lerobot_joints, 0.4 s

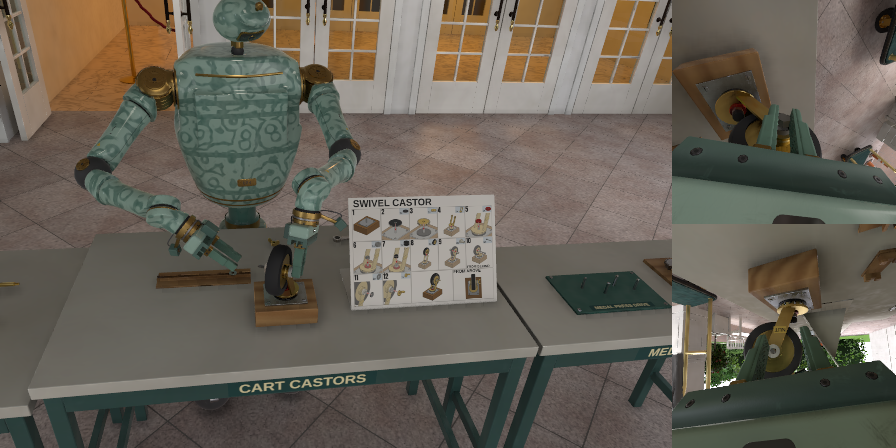R joints 48 40 -57 92 98 -49 -33, 535 -93 151, 34 74 -58, -94 32 -14, 42. L joints 68 7 -56 57 78 -93 -54, 633 48 165, 30 -21 -93, 81 -46 37, 15. Torso joints 421. Base. Camera 1624 -204 902, -82 28 -50, 29 95 6
{"right_j1.pos": 48.1, "right_j2.pos": 39.8, "right_j3.pos": -57.0, "right_j4.pos": 92.4, "right_j5.pos": 98.1, "right_j6.pos": -49.2, "right_j7.pos": -32.7, "right_grip.pos": 38, "left_j1.pos": 68.1, "left_j2.pos": 6.9, "left_j3.pos": -55.7, "left_j4.pos": 57.0, "left_j5.pos": 77.7, "left_j6.pos": -92.5, "left_j7.pos": -53.6, "left_grip.pos": 14, "t1.pos": 421.4, "forward.pos": 0.0, "left.pos": 0.0, "turn_left.pos": 0.0}

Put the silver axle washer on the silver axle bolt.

{"right_j1.pos": 45.7, "right_j2.pos": 43.8, "right_j3.pos": -58.2, "right_j4.pos": 100.1, "right_j5.pos": 91.4, "right_j6.pos": -52.5, "right_j7.pos": -57.7, "right_grip.pos": 34, "left_j1.pos": 68.1, "left_j2.pos": 6.9, "left_j3.pos": -55.7, "left_j4.pos": 57.0, "left_j5.pos": 77.8, "left_j6.pos": -92.6, "left_j7.pos": -53.6, "left_grip.pos": 0, "t1.pos": 421.4, "forward.pos": 0.0, "left.pos": -0.1, "turn_left.pos": 0.0}
